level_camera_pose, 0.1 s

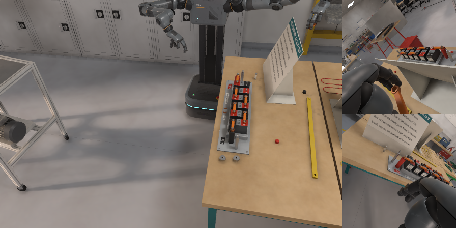R -23 1027 1749, 0 100 0, 81 0 -59, 96, tips 17 -13 122, 29 106 123, 6 107 124, -13 40 66. L 794 851 1629, -4 99 -10, 64 10 76, 79, tips 16 -1 124, 28 -95 125, 6 -99 125, -14 -42 57. Base. Camera 1229, -5 68 73, 100 7 0
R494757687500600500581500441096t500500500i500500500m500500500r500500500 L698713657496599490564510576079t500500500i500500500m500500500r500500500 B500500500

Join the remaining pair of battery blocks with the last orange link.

Rt500501500r500500499 L687703652495599490559511580065t501484501i499510501m500506501r500501500
